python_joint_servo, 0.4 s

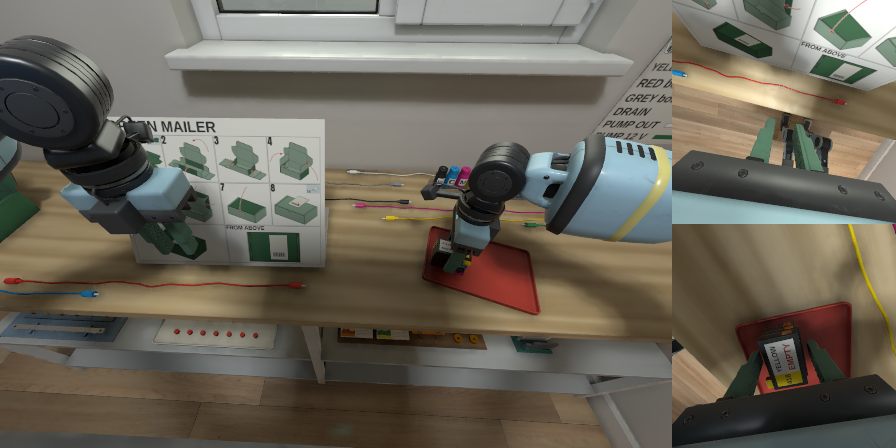R joints 125 45 -101 101 90 -81 -15, 527 -232 38, -1 -1 -100, 95 -31 0, 62. L joints 143 57 -97 123 105 -92 68, 426 246 177, 1 -1 -100, 3 -100 1, 26. Torso joints 320. Base. Camera 220 3 459, 67 3 -74, 4 -100 0
right.servo_j([2.183, 0.780, -1.765, 1.767, 1.567, -1.415, -0.267])
right.gripper.move(0.062)
left.servo_j([2.500, 0.997, -1.687, 2.148, 1.830, -1.610, 1.180])
left.gripper.move(0.026)
torso.move(0.320)
base.move(0.000, 0.000, 0.000)

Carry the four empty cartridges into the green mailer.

right.servo_j([2.152, 0.771, -1.782, 1.754, 1.541, -1.382, -0.266])
right.gripper.move(0.030)
left.servo_j([2.498, 0.997, -1.688, 2.149, 1.828, -1.608, 1.180])
